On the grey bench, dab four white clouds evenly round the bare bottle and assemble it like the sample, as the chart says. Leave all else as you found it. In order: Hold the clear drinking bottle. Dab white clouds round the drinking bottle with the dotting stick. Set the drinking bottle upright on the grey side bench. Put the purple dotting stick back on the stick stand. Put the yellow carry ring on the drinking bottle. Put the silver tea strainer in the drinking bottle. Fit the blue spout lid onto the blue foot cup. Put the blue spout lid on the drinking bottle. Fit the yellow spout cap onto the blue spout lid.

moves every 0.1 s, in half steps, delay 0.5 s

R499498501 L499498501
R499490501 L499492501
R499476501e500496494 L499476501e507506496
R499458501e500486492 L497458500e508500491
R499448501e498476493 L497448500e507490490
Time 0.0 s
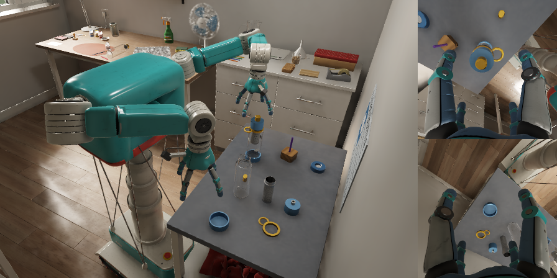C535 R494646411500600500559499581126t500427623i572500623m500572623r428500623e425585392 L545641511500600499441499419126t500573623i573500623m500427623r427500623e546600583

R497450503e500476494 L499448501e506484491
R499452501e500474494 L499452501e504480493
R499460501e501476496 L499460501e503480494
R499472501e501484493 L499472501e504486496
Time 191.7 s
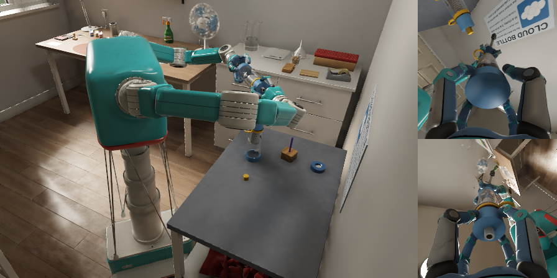C535 R550619512468500595405498468043t500473621i530500622m500530622r473500622e519590417 L539621551531500405590532529078t500548623i545500623m500456623r453500623e461639636

Ri454502467r543502467
Ri454502467r543502467
Ri454502467r543502467
Ri454502467r543502467 L497496500
Ri454502467r543502467 L493496510
Ri454502467r543502467 L490498521
R497494500i454503467r543503467 L488498533
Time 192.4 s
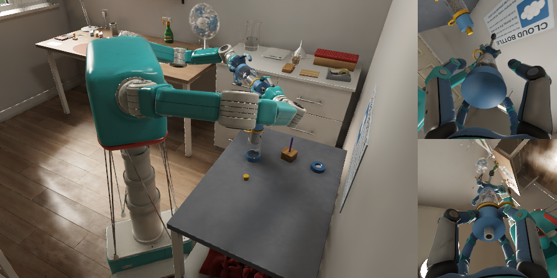C535 R550619512467500595405498467043t500473621i530500622m500530622r473500622e519590417 L539621551531500405590532529093t500553623i554500623m500447623r447500623e461639636

Ri454503467r543503467 L485496536e480510514
Ri454503467r543503467 L488488533503500500500
R500494497i454503467r543503467 L488480527506500500500
R504492487500500500500i454503467r543503467 L485472538514500503500
R511488477496500499500i454503467r543503467 L481472554523500508500
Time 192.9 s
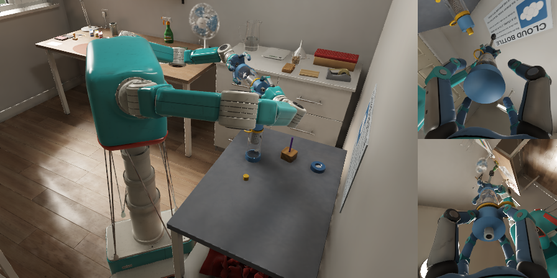C535 R550619512467500595405498467043t500473621i530500622m500530622r473500622e519590417 L537621555531500405590532529093t500553623i554500623m500447623r447500623e459639638

R523476456487500496500i454503467r543503467 L477474567536500512500
R536466437477500492500i454503467r543503467e484458493 L474482570543502514500
R545460422466500486500i454503467m501454465r543503467 L476484568545500513500
R548456419459500485500t500529484i454503467m501454465r543503467 L477488564547500515500
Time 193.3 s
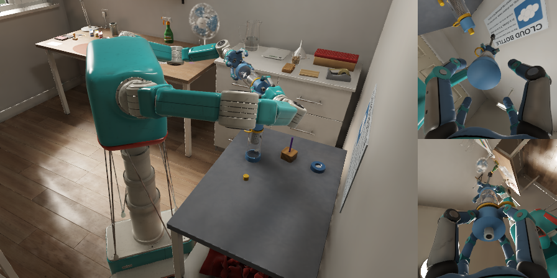C535 R551619511467500595405498467043t500473621i530500622m500530622r473500622e518590417 L535618563531505405590531531093t500553623i554500623m500447623r447500623e455635643

R545458422453500485500i454503467m501454464r543503467 L480490561547500515500
R541462429453500485500i454503467m501454464r543503467 L481490557547500515500
R536466437456500485500i454503467m501454464r543503467 L480490555547500515500
R533470443459500485500i454503467m501454464r543503467 L480490555547500515500
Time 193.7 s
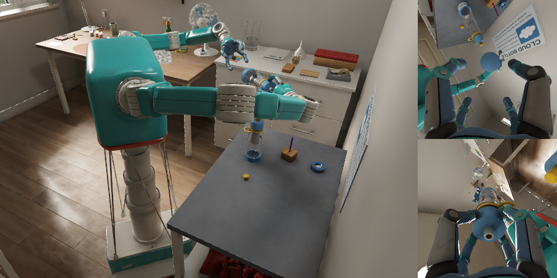C535 R559614499468519593405499468043t500473621i530500622m500530622r473500622e515582416 L530615578529535411587529540093t500553623i554500623m500447623r447500623e451617653

R529482450460500486500i454503467m501454464r543503467 L481490554547500515500
R526494456464500488500i454503467m501454464r543503467e508478535 L481490554547500515500
R522510463469498489500i454503467m501454464r543503467 L481492554545500513500
R517522469469498489500i454503467m501454464r543503467 L480492553545500513500
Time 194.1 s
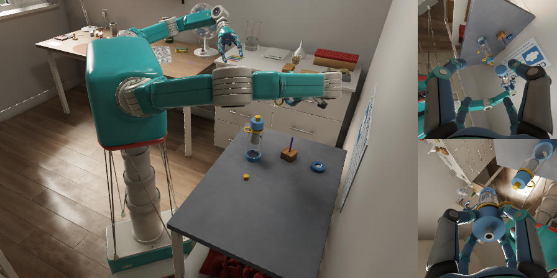C535 R569607481473556578405498469043t500473621i530500622m500530622r473500622e514574419 L525614592522569431584523550093t500553623i554500623m500447623r447500623e450601654

R511540477464500488500i454503467m501454464r543503468e502494507 L481490551543500514500
R505554486463500486500i454503467m501454464r543503468e499494501 L481492548538502512500
R500570494459500485500i454503467m501454464r543503468e499494501 L482494550533502509500
R497578500454500484500t500529485i454503467m501454464r543503468e501498504 L482494550528500508500
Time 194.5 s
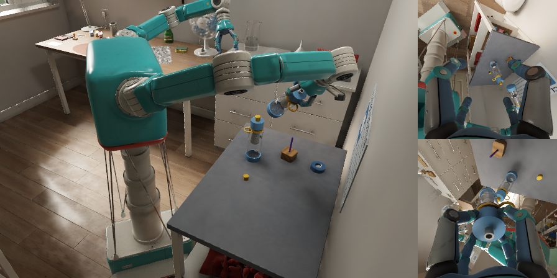C535 R575607473479575563405499469043t500473621i530500622m500530622r473500622e515569426 L522614603514588455582515556093t500553623i554500623m500447623r447500623e451591652

R497582503456500485500i454503467m501454464r543503468e507504510 L482494547524500507500
R497580503460498486500i454503466m501454463r543503468e512510517 L482494541520500505500
R496576501469498489500i454503466m501454463r543503468 L486494534514500505500e489480500
R496570501476500490500i454503466m501454464r543503468e514516517 L489494528510500504500e489478500
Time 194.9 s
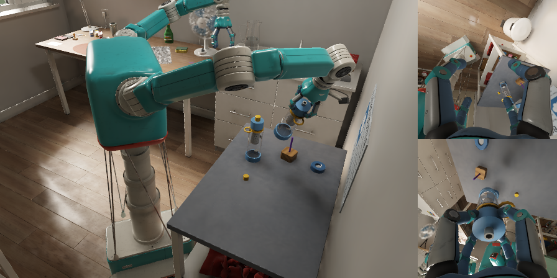C535 R577620469487591539405499469043t500473621i530500622m500530622r473500622e515568427 L518613615506598482581506558093t500553623i554500623m500447623r447500623e451584650

R496558501484500493500i454503466m502454465r543503468e516522510 L490494519
R497550500490500496500i454503466m502454465r543503468e513524504 L493498510503500500500
R497538500494500497500i454503466m502454464r543503468
R497528500i454503466m502454464r543503468
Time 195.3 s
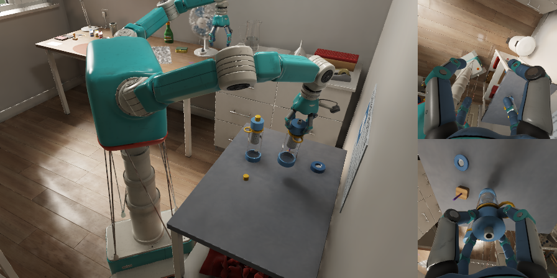C535 R577639469496599510405499469043t500473622i530500622m500530622r473500622e517569430 L515613624501600497581501559093t500553623i554500623m500447623r447500623e449581650

R497518500i454503465m502454464r543503468
R497508500500500500500i454503466m502454465r543503469
Ri454503466m502454464r543503468
Ri454503466m502454464r543503468
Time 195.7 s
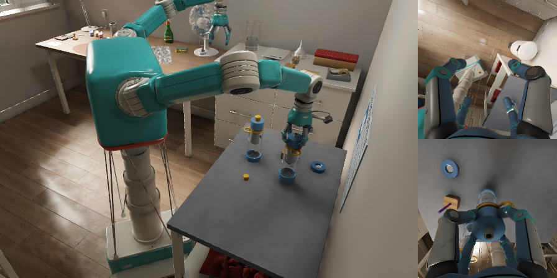C535 R577651469500600501405500469043t500473622i530500622m500530622r473500622e520573432 L514612627500600500581500559093t500553623i554500623m500447623r447500623e448579650

Ri454503465m502454464r543503468
Ri454503466m502454465r543503469
Ri454503466m502454465r543503469
Ri454503465m502454464r543504468
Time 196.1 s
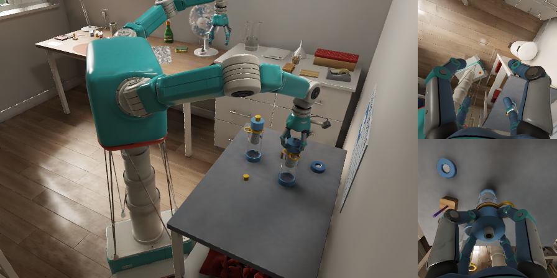C535 R577654469500600500405500469043t500473622i530500622m500530622r473500622e520575432 L514612627500600500581500559093t500553623i554500623m500447623r447500623e448579650

R499498499t500522489i461502477m502461476r535502479
Rt500508497i485501495m501485495r514501495
R497496500t500499500i501500500m500501500r499500500
Rt500498500i502500500m500502500r499500500
Rt500497500i502500500m500502500r498500500
Rt500496500i503500500m500503500r497500500
Rt500489501i511500500m500510500r487500500
Rt500490501i511500500m500509500
Ri507500500r491500500
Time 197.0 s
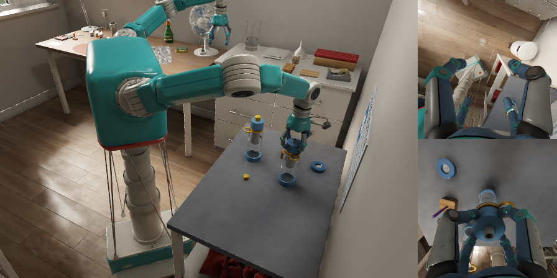C535 R577654469500600500405500469049t500470622i533500623m500533623r470500623e520575432 L514612627500600500581500559093t500553623i554500623m500447623r447500623e448579650

Rt500497500i502500500
Rt500498500
hold
R499494499
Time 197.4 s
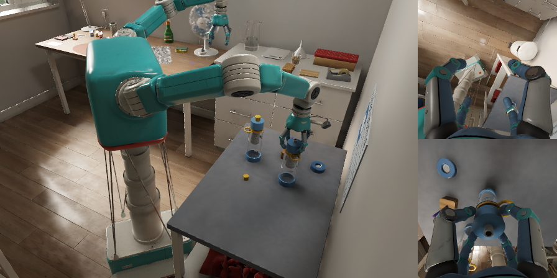C535 R577654469500600500405500469067t500460623i542500623m500541623r460500623e520575432 L514612627500600500581500559093t500553623i554500623m500447623r447500623e448579650

R499486499
R497472500
R497454500
R494440500499502499500
R480444500
R460456501500504500500
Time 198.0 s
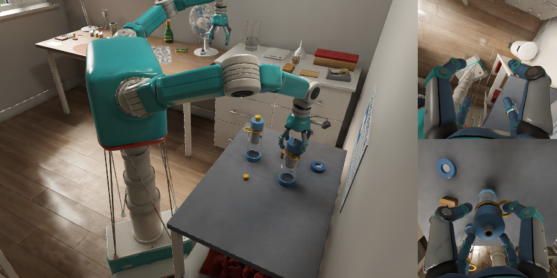C535 R577654469500600500405500469071t500458623i543500623m500542623r458500623e520574432 L514612627500600500581500559093t500553623i554500623m500447623r447500623e448579650

R436472500500508500500
R418484501500512500500
R410494504501514501500e465488450
R410502504501514501500
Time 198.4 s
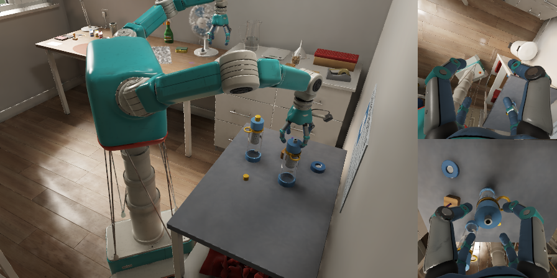C535 R576644469501600500405501470071t500457623i543500623m500542623r458500623e517570430 L514612627500600500581500559093t500553623i554500623m500447623r447500623e448579650

R422510503500514500500
R434520502499514501500
R442532502499514501500e493512479
R451546502500514500500e501522482
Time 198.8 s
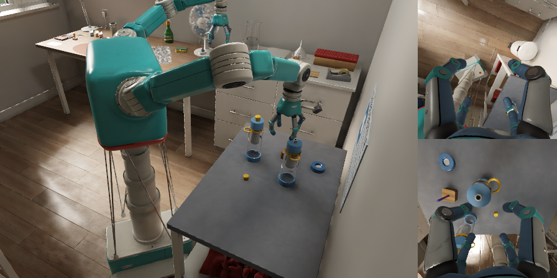C535 R562639470501600500403501476071t500457623i543500623m500542623r458500623e510565421 L514612627500600500581500559093t500553623i554500623m500447623r447500623e448579650

R463558501501514501500e510522493
R475568500501514501500e517520505
R486584500500516500500e527534509
R494598500500518500500e536550512
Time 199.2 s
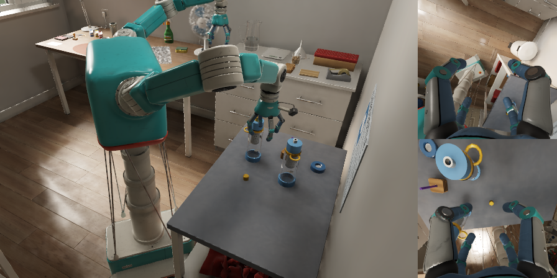C535 R546643470500600500401500486071t500457623i543500623m500542623r458500623e506565415 L514612627500600500581500559093t500553623i554500623m500447623r447500623e448579650

R499604499500518500500
R499598499500514500500
R497584500501510499500
R497568500501508499500
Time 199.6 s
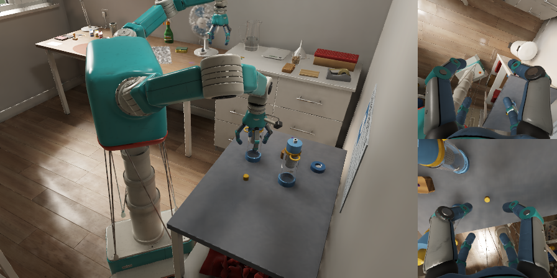C535 R539659471500600500400500499071t500457623i543500623m500542623r458500623e510570415 L514612627500600500581500559093t500553623i554500623m500447623r447500623e448579650

R499546499
R499526499500502500500
R499510499
hold
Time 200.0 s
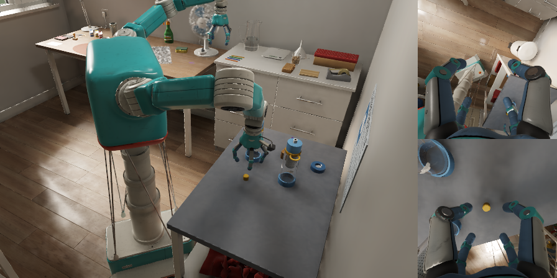C535 R539679470499600500400499509071t500457623i543500623m500542623r458500623e517581420 L514612627500600500581500559093t500553623i554500623m500447623r447500623e448579650

hold
hold
hold
R497506503t500508500i492500500m500492500r508500500
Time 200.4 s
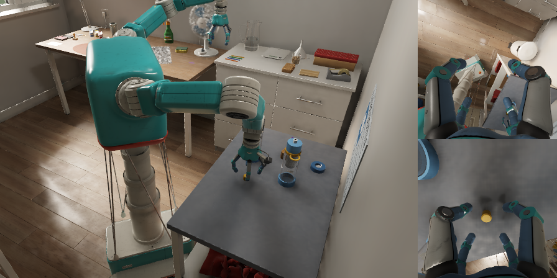C535 R539688471500600500401500512071t500457623i543500623m500542623r458500623e520585422 L514612627500600500581500559093t500553623i554500623m500447623r447500623e448579650

R496518507t500512500i488500500m500488500r512500500
R496526507t500512500i488500500m500488500r512500500
R497526506t500511500i488500500m500488500r512500500
R497520503t500505499i494500499m500494499r506500499e506522503
R499512499t500516494i478500491m500478491r522500491e501516496
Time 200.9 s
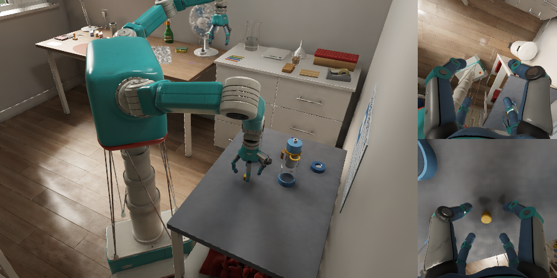C535 R539690471500600500401500512064t500461623i540500623m500539623r461500623e520586422 L514612627500600500581500559093t500553623i554500623m500447623r447500623e448579650

R499504499t500501500i498500500m500498500r502500500e500512494
Rt500510497i486500495m500486495r514500495
Rt500495503i506500504m500507504r494500504
Ri506500503r494500503
